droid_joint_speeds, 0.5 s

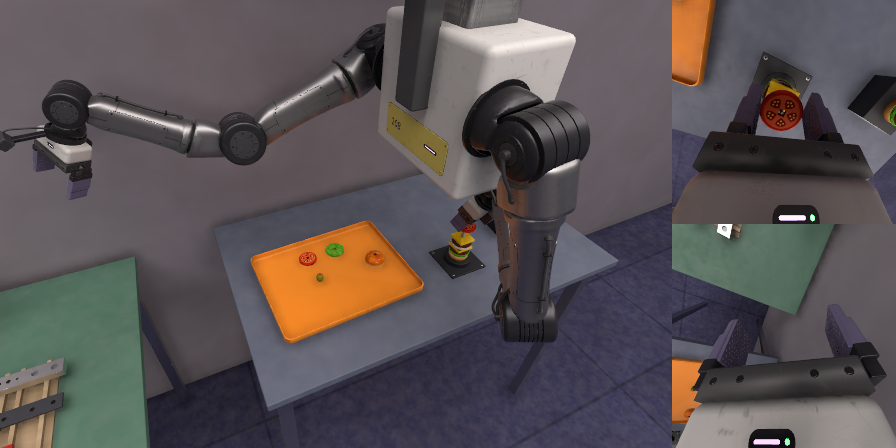R joints 63 0 10 54 -11 -90 136, 768 -290 389, 44 -8 -89, 51 -80 33, 94. L joints -6 15 -124 124 -32 -95 -142, -151 -37 152, 11 -41 -90, -97 -25 0, 52. Torso joints 558. Base. Camera 525 584 846, -32 -70 -64, -91 41 0

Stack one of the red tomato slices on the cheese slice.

[0.00, 0.00, 0.00, 0.00, 0.00, 0.00, 0.00, 0.00, 0.05, 0.04, 0.02, -0.16, 0.03, 0.19, 0.09, 0.55, 0.000, 0.000, 0.000, 0.000]
